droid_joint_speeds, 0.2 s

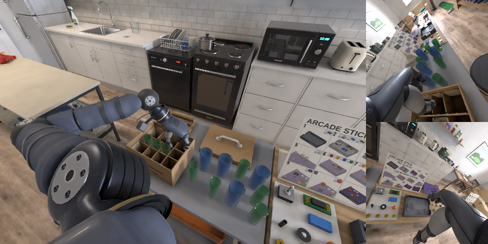R joints 109 57 -68 122 -95 100 -118, 451 -217 1270, 0 0 -100, 100 0 0, 96, tips 15 -12 123, 21 106 124, 4 106 125, -13 107 122, -28 104 102. L joints 120 119 -123 125 99 -65 -44, 313 401 989, -1 1 -100, -66 76 1, 28, tips 15 -17 124, 15 -76 125, 6 -44 74, -10 -40 65, -21 -40 59. Torso joints 757. Base. Head 54 42. Camera 99 68 1475, 43 60 -67, 81 -58 0

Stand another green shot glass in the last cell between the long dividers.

[0.00, 0.00, 0.00, 0.00, 0.00, 0.00, 0.00, 0.00, 0.000, 0.000, 0.000, 0.000, 0.000, 0.000, 0.000, 0.000, 0.000, 0.000, 0.000, 0.000, 0.000, 0.000, 0.000, -0.16, -0.65, -0.21, 0.12, 0.22, 0.35, -0.20, 0.71, 0.000, 0.000, 0.000, 0.000, 0.000, 0.000, 0.000, 0.000, 0.000, 0.000, 0.000, 0.000, 0.000, 0.000, 0.000, -0.001, 0.000, 0.000, 0.00, 0.00, 0.00]
